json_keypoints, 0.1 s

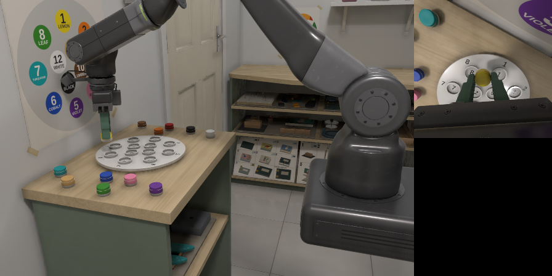R 705 -34 71, 3 2 -100, 52 -86 -1, 28. Base. Camera 136 750 383, 32 -89 -34, -94 -33 -3
{"arm": {"points": [701.8, -36.3, 190.7, 692.7, -12.8, 70.9, 717.6, -54.2, 70.6]}, "base": [0.0, 0.0, 0.000]}

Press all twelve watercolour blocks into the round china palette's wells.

{"arm": {"points": [704.6, -66.2, 184.8, 703.6, -55.5, 64.8, 713.6, -72.8, 64.9]}, "base": [-0.1, 0.1, 0.000]}
